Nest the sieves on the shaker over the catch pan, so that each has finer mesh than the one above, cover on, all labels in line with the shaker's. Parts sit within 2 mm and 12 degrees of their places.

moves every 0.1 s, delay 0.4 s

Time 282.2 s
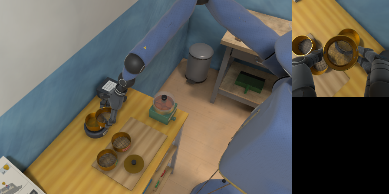C549 R452758439456589490477500597092t500443677i515557678m485557678e562631512

hold
R500499498
hold
hold
hold
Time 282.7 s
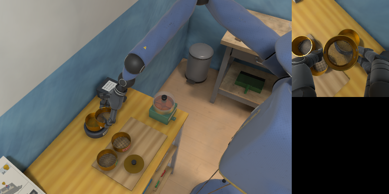C549 R452758439456589490477500597092t500443677i515557678m485557678e562631512

R486500502
R472502506
R469505507
R474505507
R482505504
R490503502
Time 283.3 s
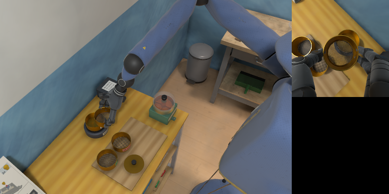C549 R449758440456589490477500597092t500443677i515557678m485557678e561632512

R495502501
R498501500
R499503499
R500504499
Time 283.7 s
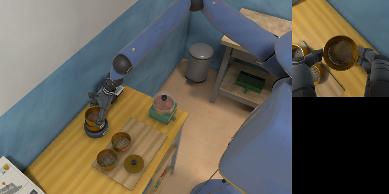C549 R437762443456589489477500597092t500443677i515557678m485557678e556637508

R500506499
R501506499
R501503498
hold
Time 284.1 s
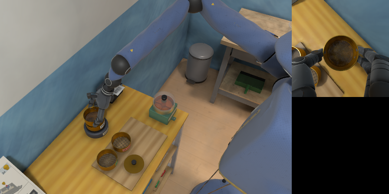C549 R436763443456589490477500597092t500443677i515557678m485557678e555638508

hold
R500500499t500524498i500480499m500481499
Rt500508500i500493500m500493500
Rt500499500i500501500m500501500
